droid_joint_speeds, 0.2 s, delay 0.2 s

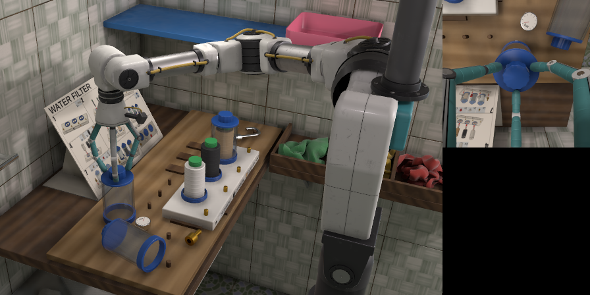R joints 75 38 -80 95 78 -92 -3, 616 -174 946, -1 0 -100, 50 86 0, 53, tips 0 -33 200, 28 17 200, -29 17 199. Torso joints 431. Base. Camera -25 841 1702, 29 -82 -50, -93 -36 5

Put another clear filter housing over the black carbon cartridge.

[0.00, 0.00, 0.00, 0.00, 0.00, 0.00, 0.00, 0.79, 0.000, 0.018, 0.000, -0.016, -0.009, 0.000, 0.009, -0.006, 0.000, 0.000, 0.000, 0.000, 0.00]
